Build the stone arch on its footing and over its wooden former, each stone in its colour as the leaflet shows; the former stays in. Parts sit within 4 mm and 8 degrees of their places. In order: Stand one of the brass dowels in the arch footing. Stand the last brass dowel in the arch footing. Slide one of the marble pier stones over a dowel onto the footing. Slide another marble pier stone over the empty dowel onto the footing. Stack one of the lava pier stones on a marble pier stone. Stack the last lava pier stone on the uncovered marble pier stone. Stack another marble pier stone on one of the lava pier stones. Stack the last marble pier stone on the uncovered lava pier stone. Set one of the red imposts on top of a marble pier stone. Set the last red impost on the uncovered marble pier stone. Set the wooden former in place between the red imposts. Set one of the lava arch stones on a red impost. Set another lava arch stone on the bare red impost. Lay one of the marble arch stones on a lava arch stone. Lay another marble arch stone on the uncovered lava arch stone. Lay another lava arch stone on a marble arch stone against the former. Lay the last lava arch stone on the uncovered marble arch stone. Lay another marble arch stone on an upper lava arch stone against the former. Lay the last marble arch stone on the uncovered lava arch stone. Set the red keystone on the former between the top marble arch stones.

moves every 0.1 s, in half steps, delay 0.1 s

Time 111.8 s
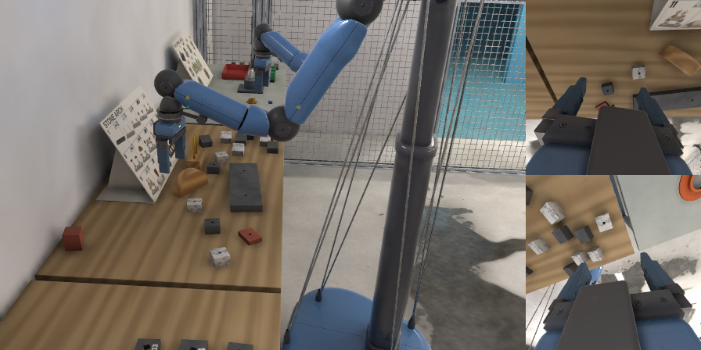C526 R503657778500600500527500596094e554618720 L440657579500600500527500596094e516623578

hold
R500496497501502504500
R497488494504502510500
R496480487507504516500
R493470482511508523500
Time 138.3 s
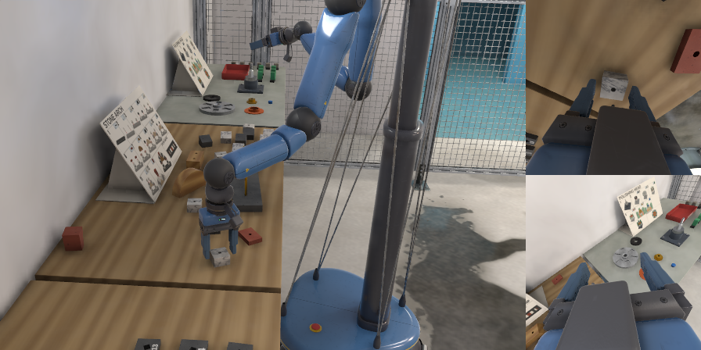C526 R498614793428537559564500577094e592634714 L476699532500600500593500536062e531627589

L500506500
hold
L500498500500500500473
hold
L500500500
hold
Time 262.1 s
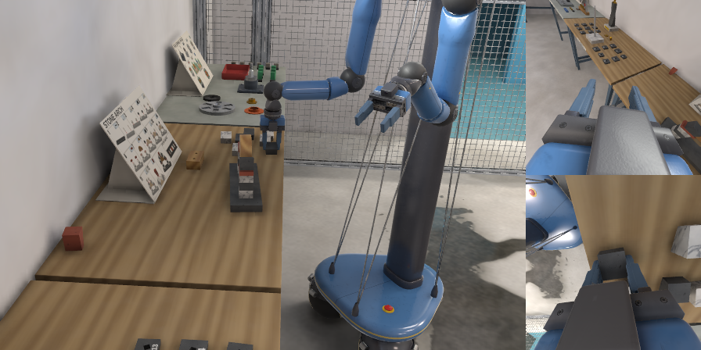C526 R513700720500600500400500494044e590634740 L569614555440538429424500564062e648634649

hold
hold
R500482500
R499464496
R490444482
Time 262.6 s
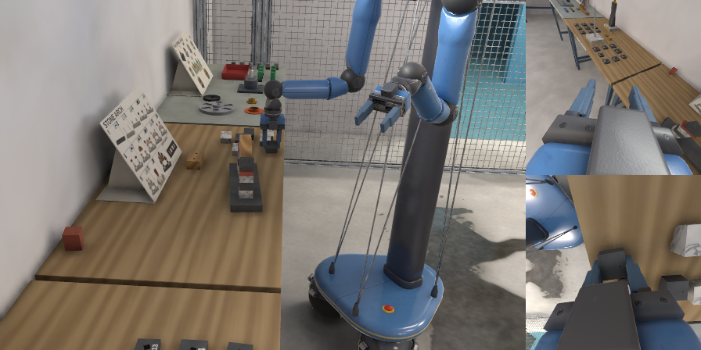C526 R513698720500600500400500494043e590634740 L569614555440538429424500564062e648634649

R483430463
R474426444
R467432431
R463438421
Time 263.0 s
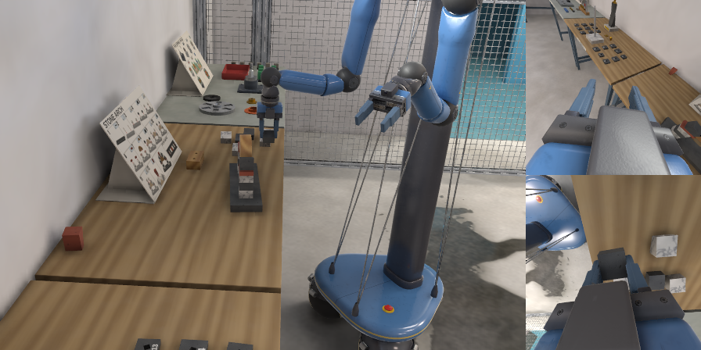C526 R509683710500600500400500494043e585633738 L569614555440538429423500564062e648634649

R462444417
R460450415
R459456414500498500500
R459460411
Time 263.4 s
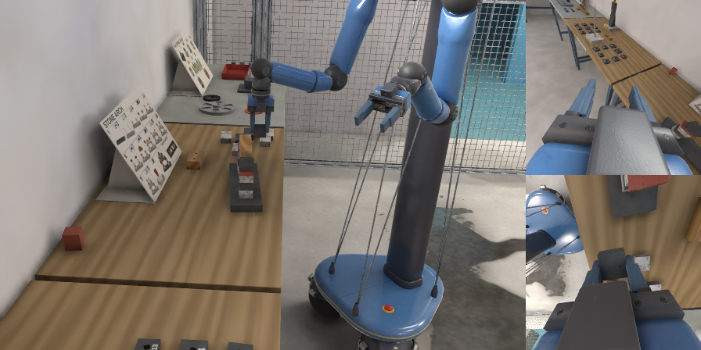C526 R500672692500600500400500494043e571630729 L569614555440538429423500564062e648634649

R459466411
R459472414
R463478421
R473484439
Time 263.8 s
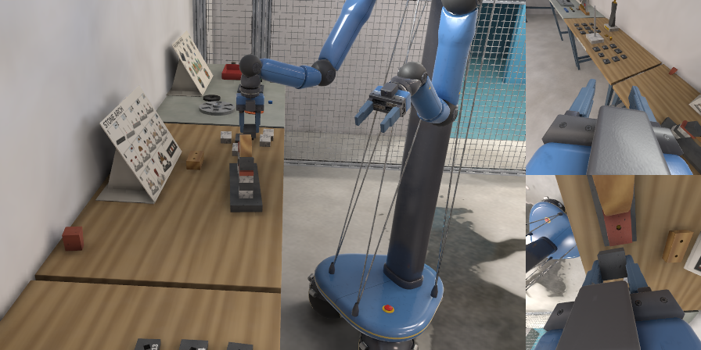C526 R491665672500600501400500493043e558622717 L569614555440538429423500564062e648634649

R481490459
R491494480
hold
hold
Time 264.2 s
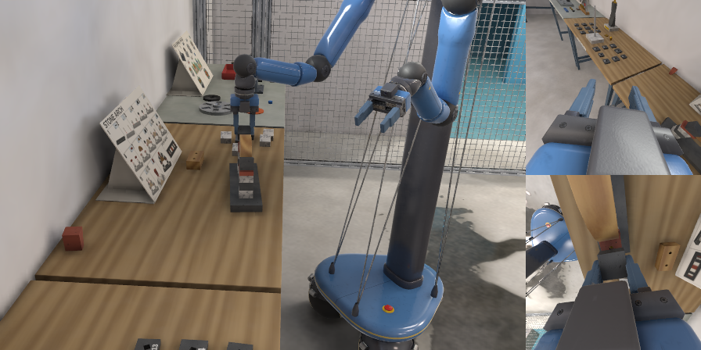C526 R487664665500600500400500493043e552616710 L569614555440538429423500564062e648634649

hold
hold
hold
hold
R501508493
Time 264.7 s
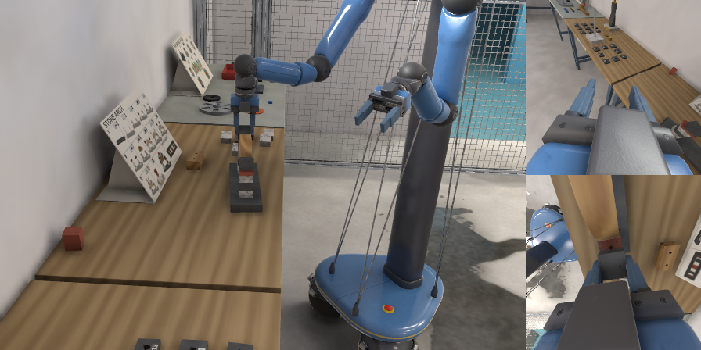C526 R487664665500600500400500493043e552616711 L569614555440538429424500564062e648634649

R501516487
R501518484
R501518484
R501514490
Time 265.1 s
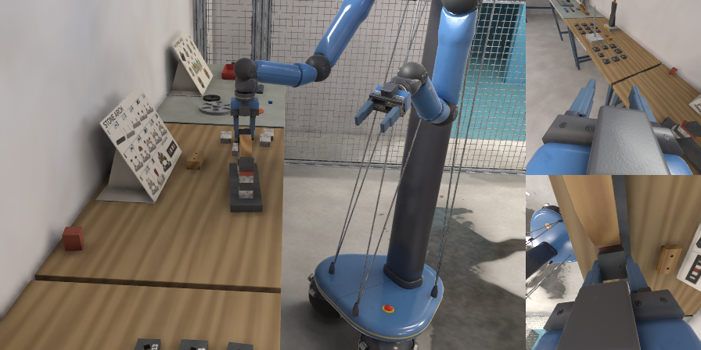C526 R488667663500600500400500493043e552616709 L569614555440538429423500564062e648634649

R500510497499502501519
hold
R501500501500500500500
hold
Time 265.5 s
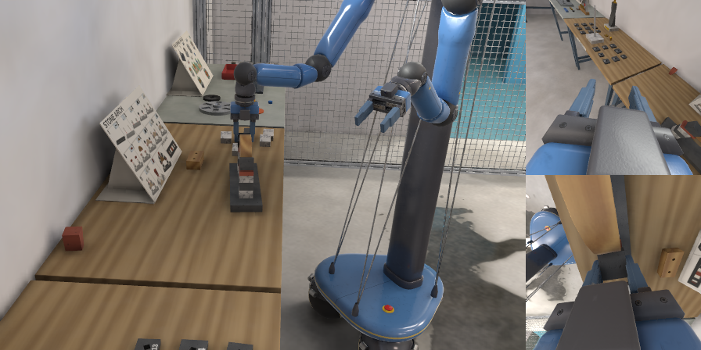C526 R488669661500600500400500494043e552616709 L569614555440538429424500564062e648634649

hold
hold
hold
hold
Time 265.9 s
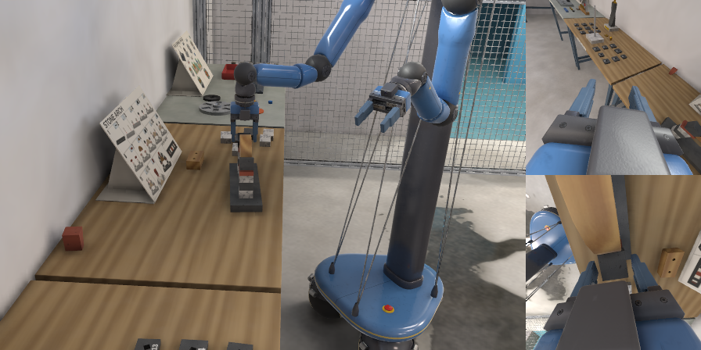C526 R488669661500600500400500494062e552616709 L569614555440538429424500564062e648634649

R500482500
R499466504500500500489
R493456527
R487458555
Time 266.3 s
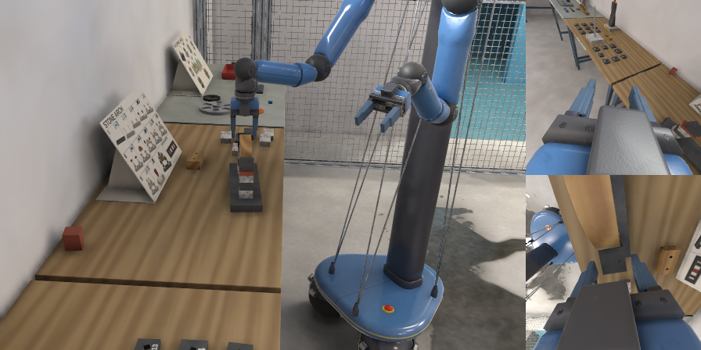C526 R487664662500600500400500493062e552615709 L569614555440538429423500564062e648634649

R480484579
R478516593
R478532599501502499500
R476536598
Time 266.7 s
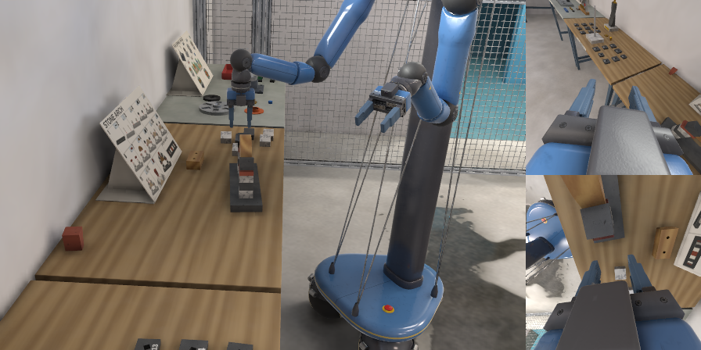C526 R483663680500600500400500494051e552619717 L569614555440538429424500564062e648634649

R476538595500502500500
R476538595
R478538596
R478536596
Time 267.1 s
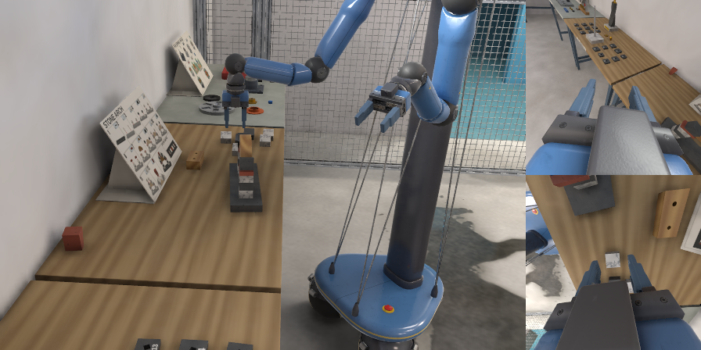C526 R478672702501600499400501495051e553621726 L569614555440538429424500564062e648634649

R478536596501502501500
R476538595
R476538595500502500500
R476536595
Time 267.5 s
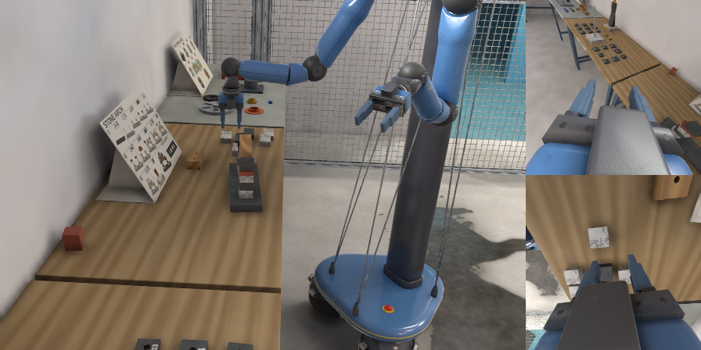C526 R472680723501600500400500496051e552622734 L569614555440538429424500564062e648634649

R479534589
R482530581501502501500
R486522562
R490514541
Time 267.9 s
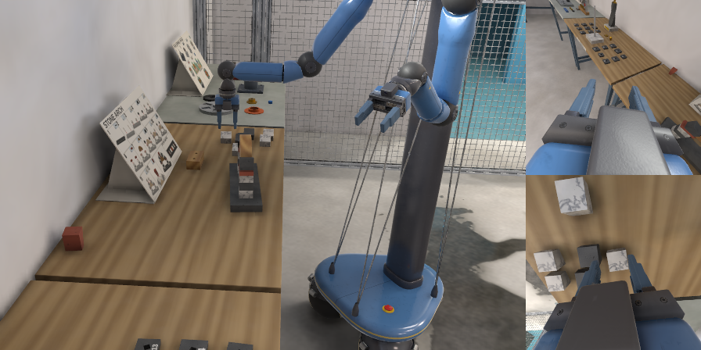C526 R468688742501600499400501497051e548620741 L569614555440538429424500564062e648634649

R494506520
hold
hold
hold
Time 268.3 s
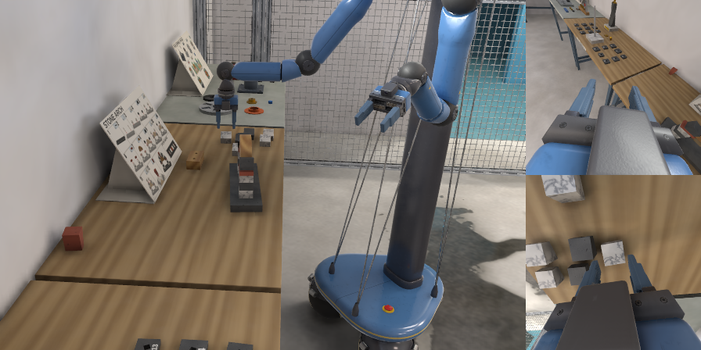C526 R467689746500600500400500497051e546619743 L569614555440538429424500564062e648634649

R500500500
hold
hold
R500506500
R499514499
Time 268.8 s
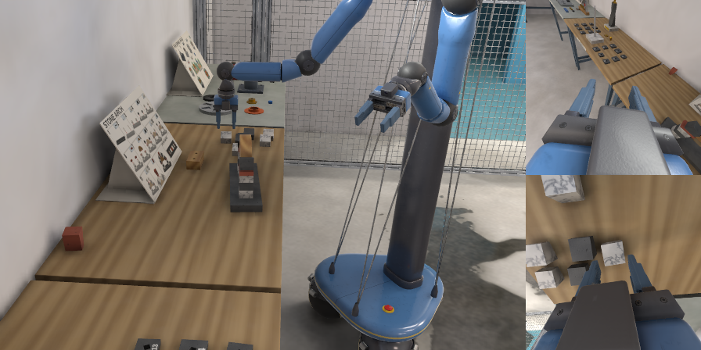C526 R467689746500600500400500497051e546619743 L569614555440538429424500564062e648634649

R499516499
R500516500
R500518500
R500520500
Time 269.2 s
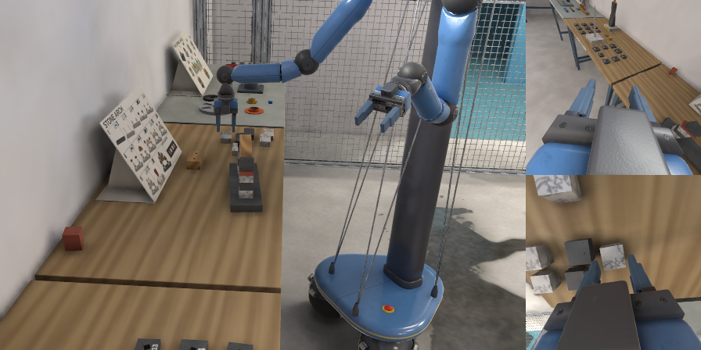C526 R467693745500600500400500497051e545618743 L569614555440538429424500564062e648634649

R500522500
R501522501
R501522501
R500520500
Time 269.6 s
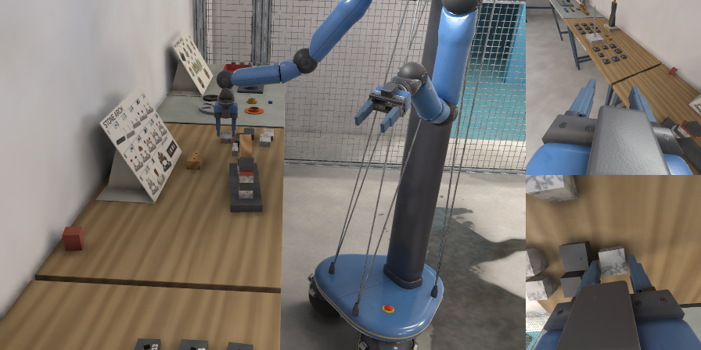C526 R467698746500600500400500497051e543617743 L569614555440538429424500564062e648634649

R500512500
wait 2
R501498499500500500484
hold
R500500500
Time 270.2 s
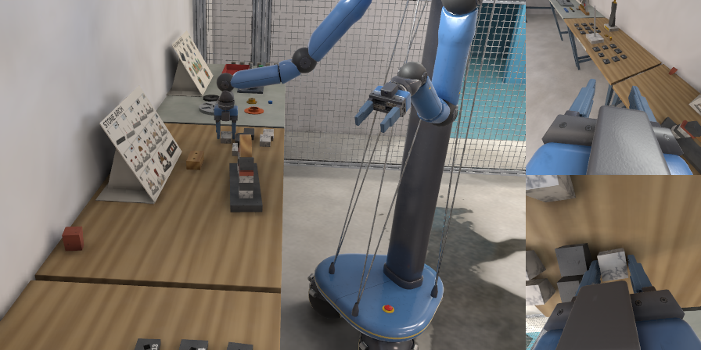C526 R467700745500600500400500497051e543617743 L569614555440538429424500564062e648634649

hold
hold
hold
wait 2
R500482500
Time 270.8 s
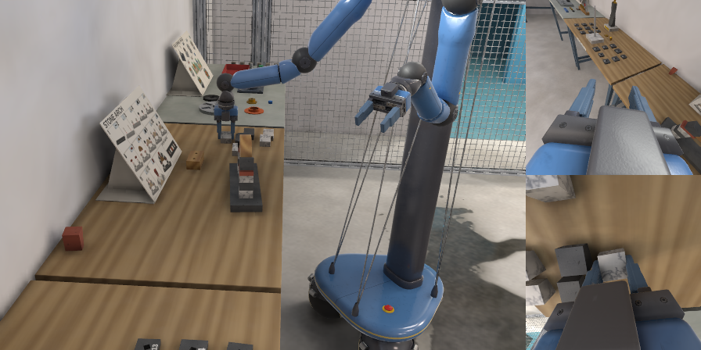C526 R467700745500600500400500497043e542617743 L569614555440538429423500564062e648634649

R501464496500500500490
R506448477503500500500
R511438455506500500500
R517442432508500500500
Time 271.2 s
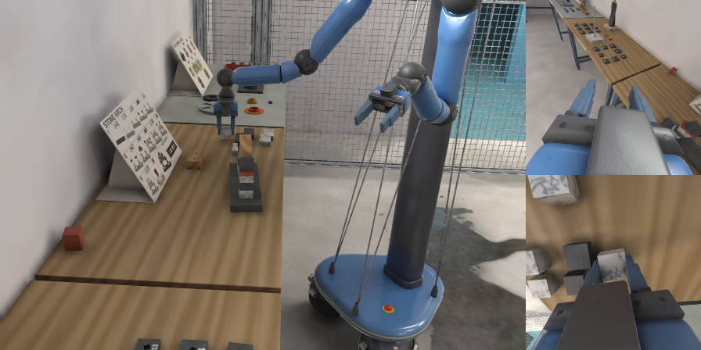C526 R467694743500600501400500497043e546619742 L569614555440538429423500564062e648634649

R521450416510498499500
R522454409510498499500
R522456409510500501500
R521456411510500501500
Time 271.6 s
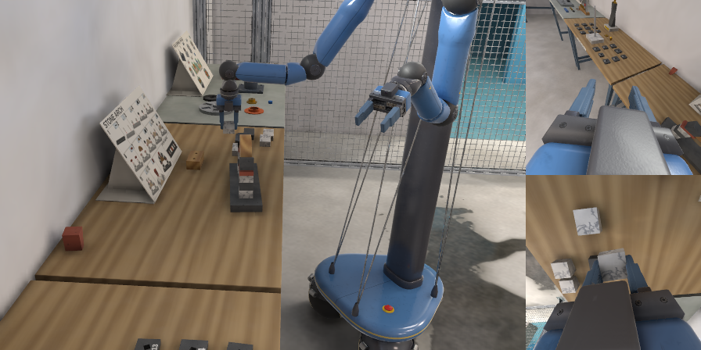C526 R471682726500600508400500496043e550621734 L569614555440538429423500564062e648634649

R521456411510498499500
R522454409510498499500
R524456411510498501500
R524456411510498501500
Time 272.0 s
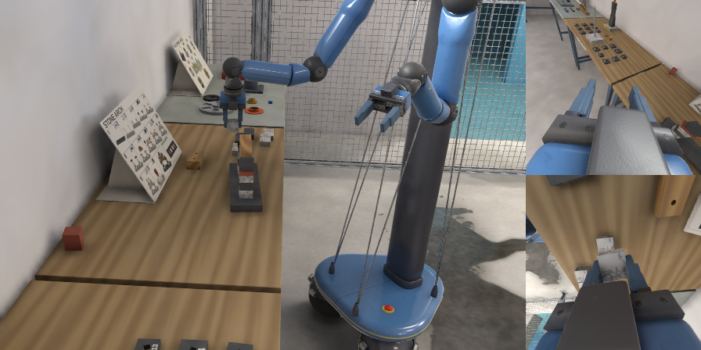C526 R476672706499599516400500496043e551620725 L569614555440538429423500564062e648634649

R522454409510500499500
R522454409510500499500
R521456411510498501500
R521456411508498503500
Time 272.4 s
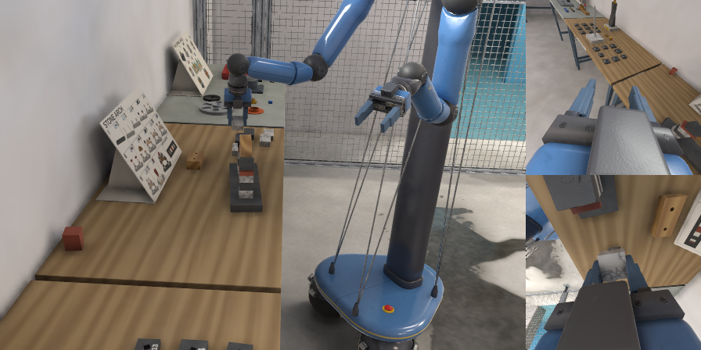C526 R481663686499597524400500495043e550616714 L569614555440538429423500564062e648634649

R521456411508498503500
R520462415507498501500
R518474425507498501500
R514494452507500499500
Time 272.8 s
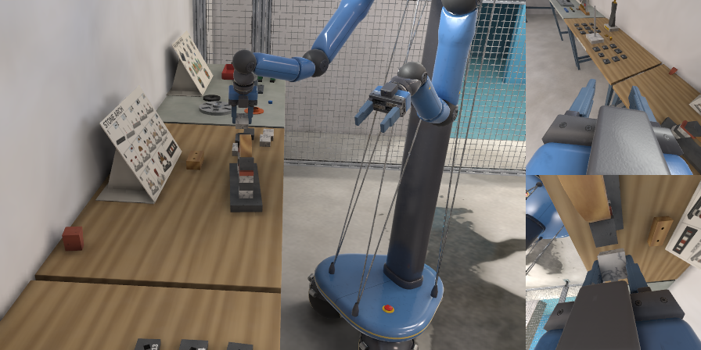C526 R486654667497595530400499493043e548608701 L569614555440538429423500564062e648634649

R508512477
R501512493501500499500
hold
R500498500
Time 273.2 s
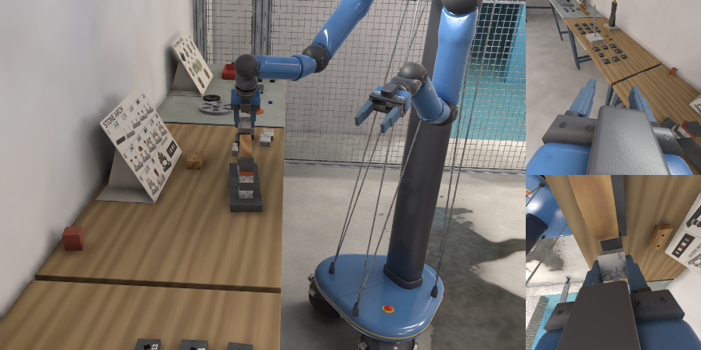C526 R488655660498594534400500493043e547604695 L569614555440538429423500564062e648634649

hold
hold
R501508499
R503520497
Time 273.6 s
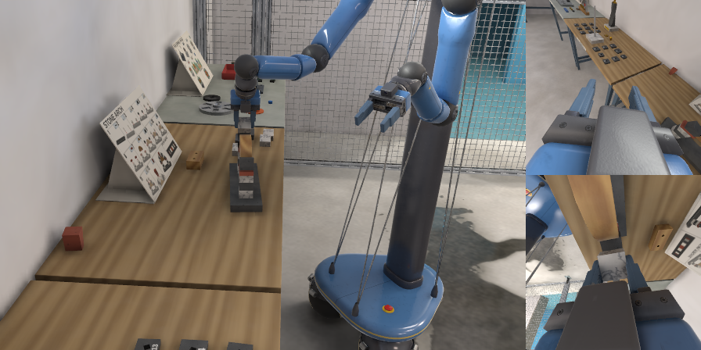C526 R488655660498594534400500493043e547604695 L569614555440538429423500564062e648634649

R503524497
R501522496499502499500
R501516496
R500510497500500500519
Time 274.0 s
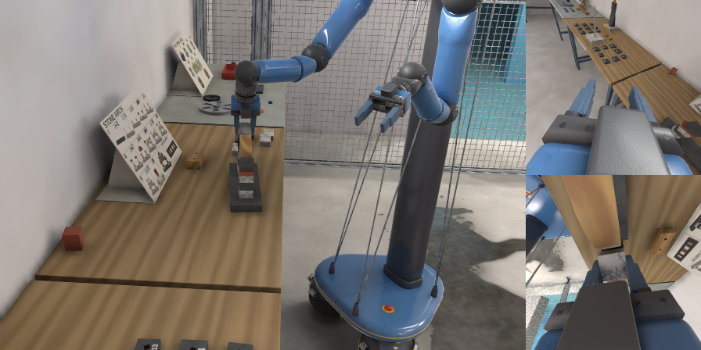C526 R488660659498594534400501494043e547603694 L569614555440538429424500564062e648634649

R500506497
hold
hold
hold
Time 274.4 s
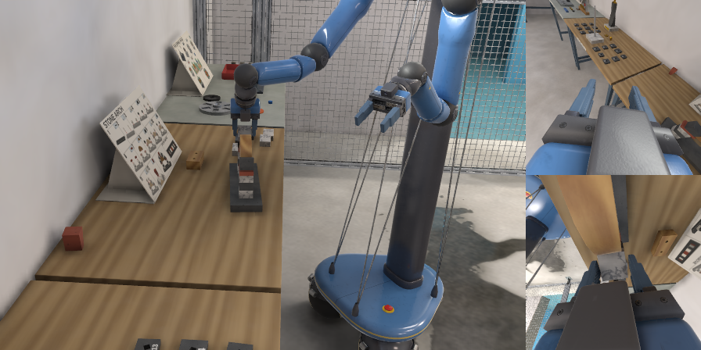C526 R488661658498594534400501494060e546602694 L569614555440538429423500564062e648634649

hold
hold
hold
R501482501
R501466504499500501500
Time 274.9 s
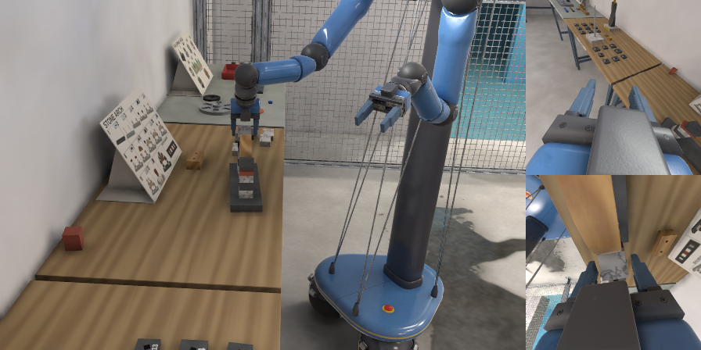C526 R488661658498594534400501494062e546603694 L569614555440538429424500564062e648634649

R501460513494498506500
R504462527489496511500
R510478552483496514500
R514500576483498514500
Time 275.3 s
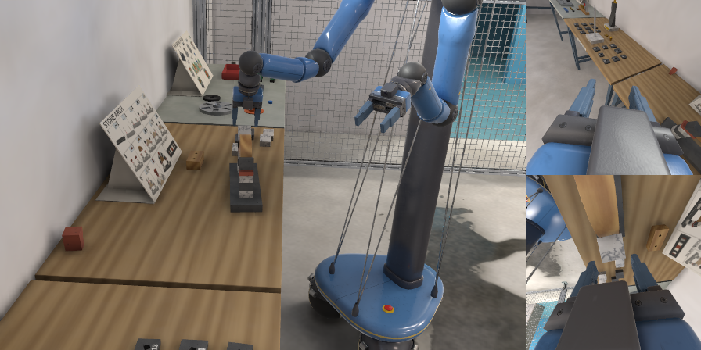C526 R489653662492596527401494492062e550609698 L569614555440538429424500564062e648634649

R520522590487500507500
R522536595492502500500
R523540596496504496500
R524540595499506493500
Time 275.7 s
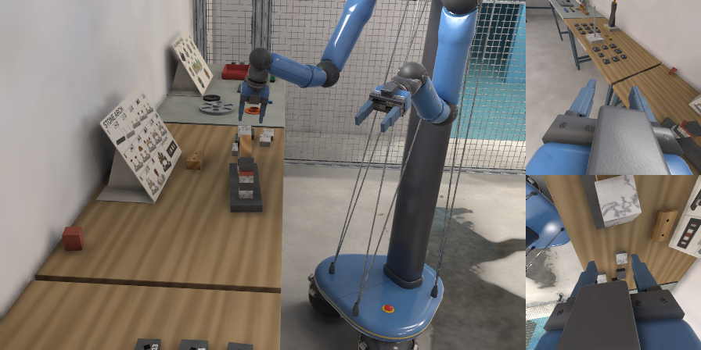C526 R493658682488598518401489493062e561622715 L569614556440538429424500564062e648634649

R524540595499506490500
R524540595497506489500
R526538596497506489500
R524538595496504490500
